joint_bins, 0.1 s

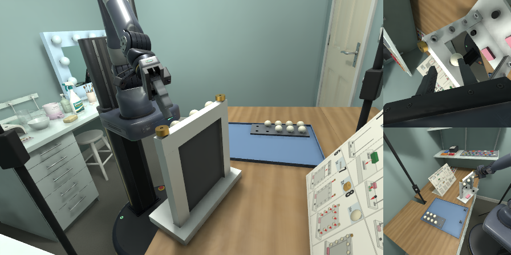R joints 19 12 122 -21 -3 117, 473 -139 298, 72 -23 -66, -58 32 -75, 44. Torso joints 580. Base. Camera 843 -413 454, -66 62 -43, 72 68 -12

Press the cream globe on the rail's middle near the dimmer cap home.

125 129 119 132 148 117 102 128 128 128 128
